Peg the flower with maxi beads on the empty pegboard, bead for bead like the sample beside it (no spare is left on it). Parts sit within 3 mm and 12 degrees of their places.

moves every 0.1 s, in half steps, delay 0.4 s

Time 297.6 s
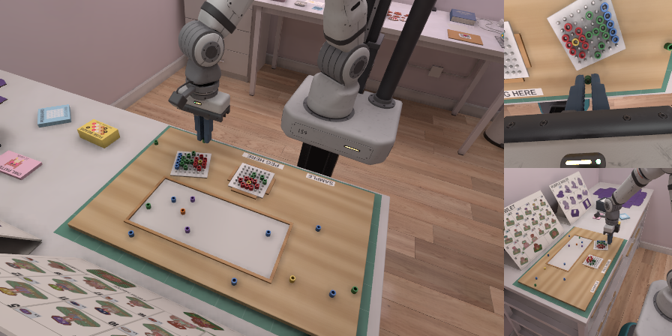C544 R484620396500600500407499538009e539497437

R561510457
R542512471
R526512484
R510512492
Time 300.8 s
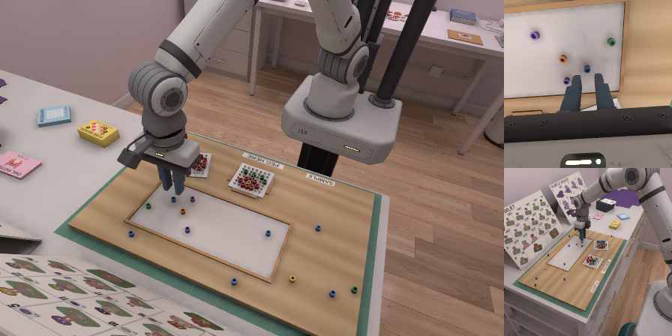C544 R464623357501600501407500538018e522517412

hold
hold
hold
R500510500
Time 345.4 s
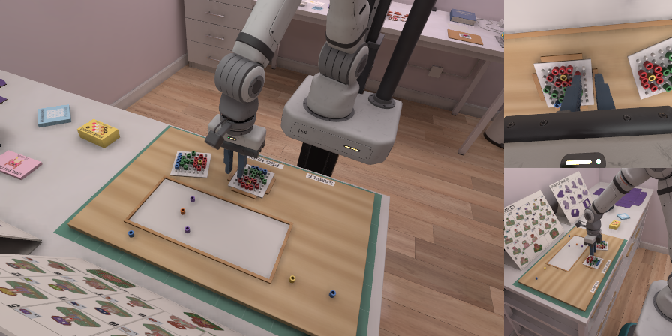C544 R495623371500600500407500538018e540501424

R415500427
R415502427
R415506427
R421508433
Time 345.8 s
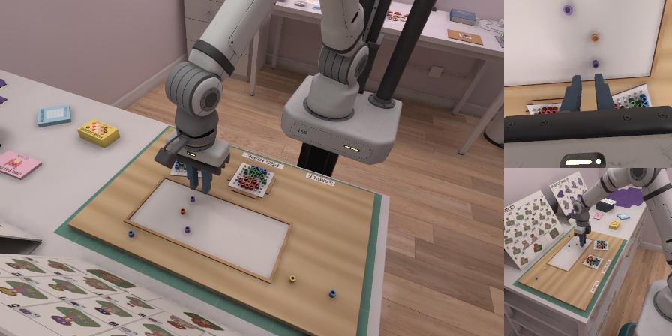C544 R478622357501600500407500538018e530511414

R429510441
R447508457
R464508471
R482504484
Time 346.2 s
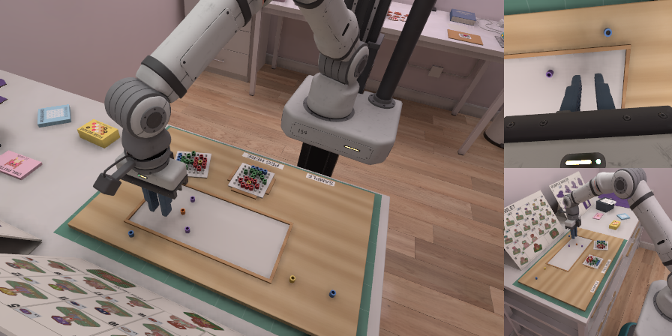C544 R460624342501600501407500537018e519527404

hold
hold
hold
hold
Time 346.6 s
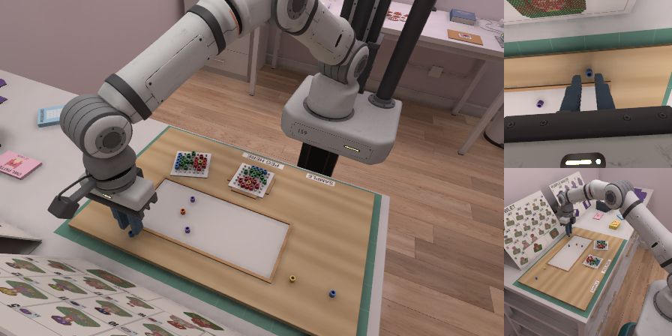C544 R452626335501600500407500537018e513537399

R500510500
R500520500
R500520500
R500510500
hold
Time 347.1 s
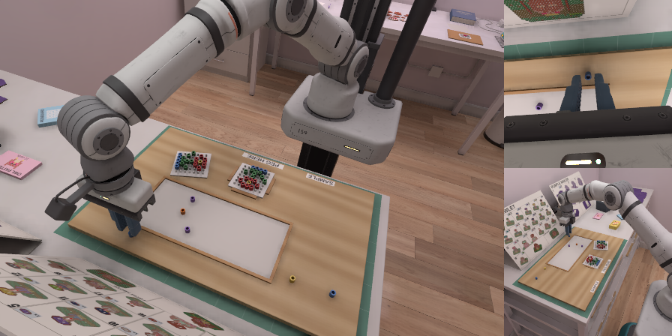C544 R452626335500600500407500537018e513537399

R500500500500500500490
hold
hold
R502500502
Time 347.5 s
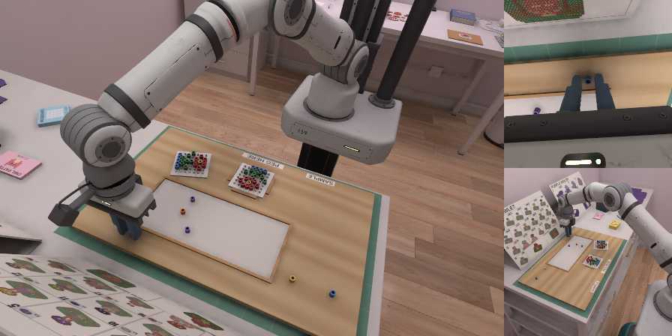C544 R452629335500600500407500537018e513538398

hold
hold
R500496500500500500497
R500480500
R500464500
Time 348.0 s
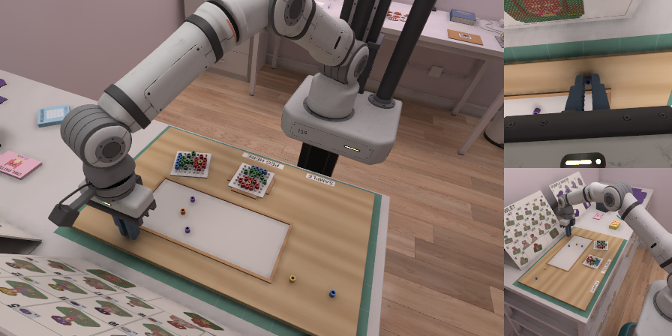C544 R452629335500600500407500537009e513538399

R500468500
hold
hold
hold
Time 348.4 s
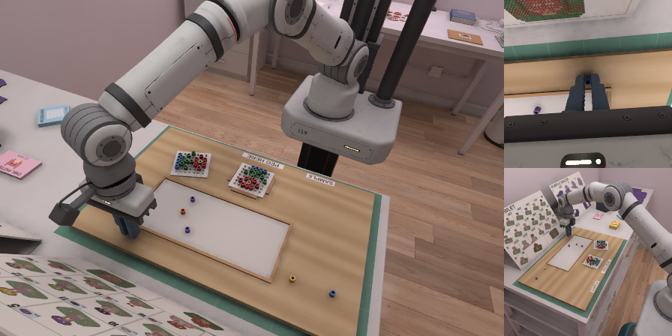C544 R452626335500600500407500537009e513537399

R516494516
R537488533
R561482555
R575484567
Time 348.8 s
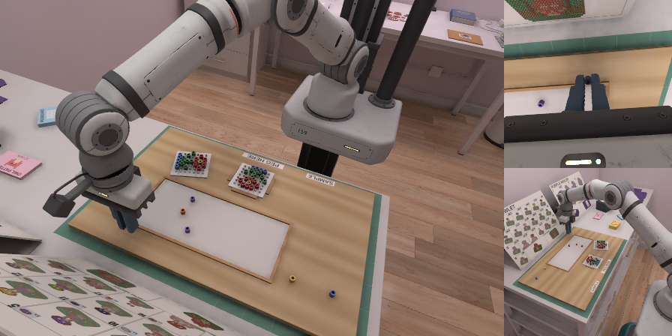C544 R452624335500600500407500537009e514536399

R581490575
R583492577
R585496577
R585498577
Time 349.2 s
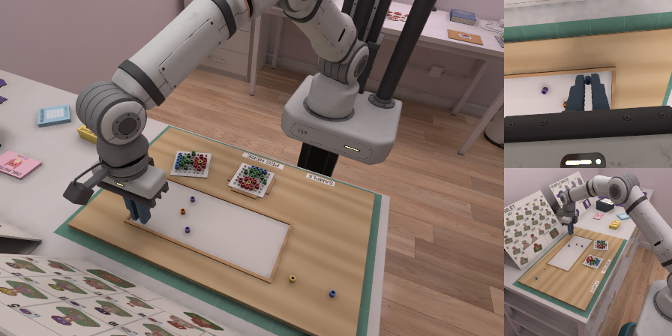C544 R461621343500600500407500537009e521522406

R583500577
R583502577
R585504575
R583506573
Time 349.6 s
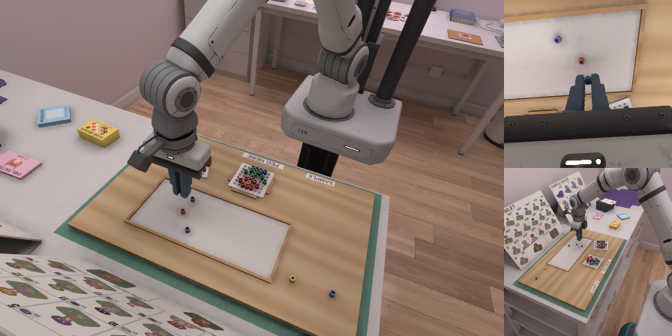C544 R478620358500600500407500538009e532508417

R573510567
R563512559
R545510541
R528508526
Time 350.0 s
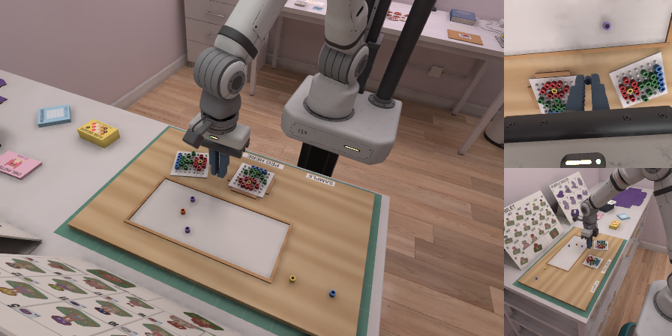C544 R496620374500600500407500538009e543498428

R512512510
R504514502
R500514500
R500512500
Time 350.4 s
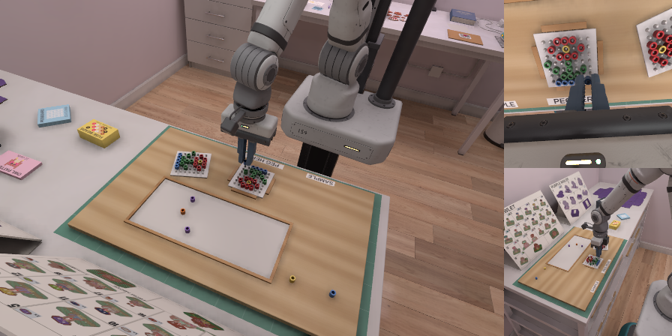C544 R507622385500600500407500538009e549495433

R500508500
R500506498
hold
R500502500500500500509
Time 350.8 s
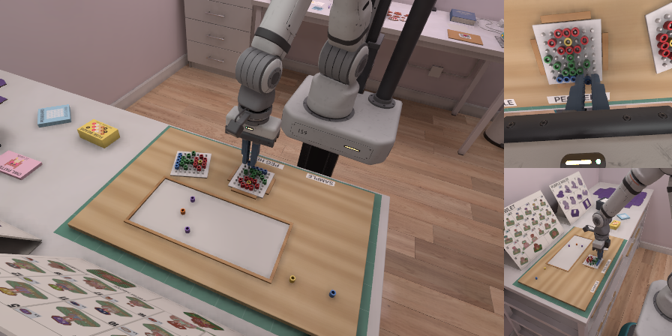C544 R508625385500600500407500538009e547496432

hold
hold
hold
hold
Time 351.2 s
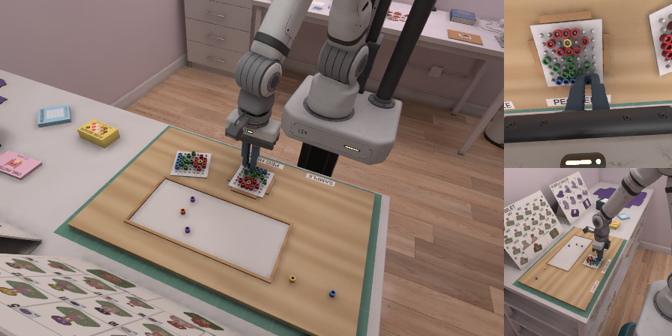C544 R508626385500600500407500538009e547496431

hold
R500486500500500500540
R502466500500500500540
R502442502500500500540
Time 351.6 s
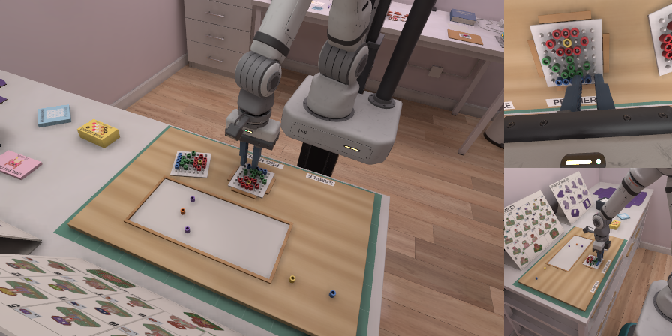C544 R508626385500600500407500538018e547496431

R502428506500500500540
R502416510500500500540
R506412514500500500540
R506416516500500500538
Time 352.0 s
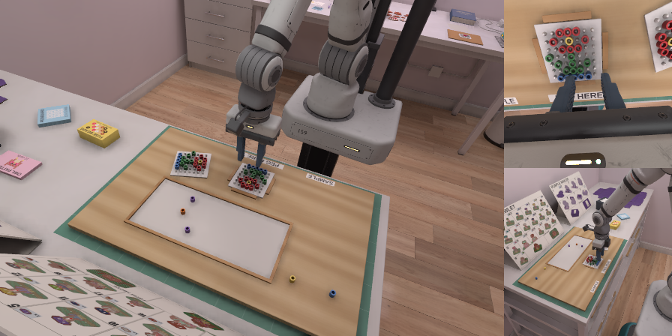C544 R509620385500600500407500538044e550494435

R506426516
R506444514
R504462510
R502482506
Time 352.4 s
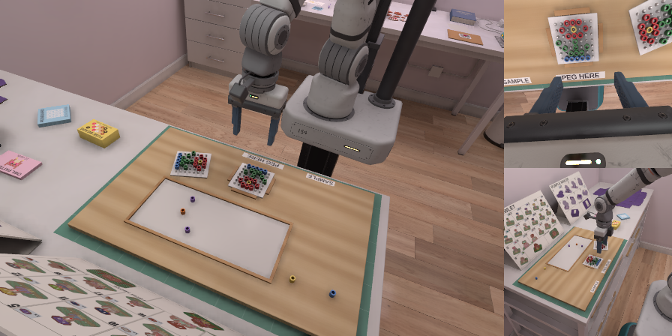C544 R509603388500600500407500537080e559490446

hold
hold
hold
hold
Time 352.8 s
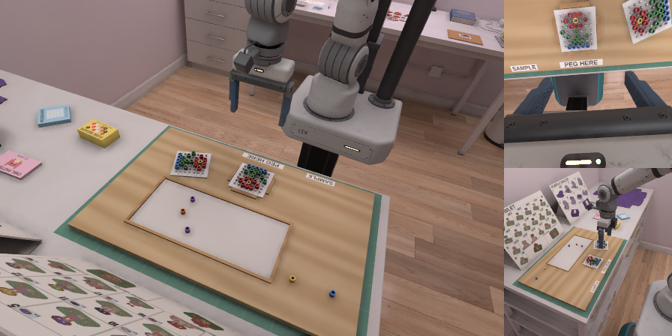C544 R510594390500600500407500537100e563489451

hold
hold
hold
hold
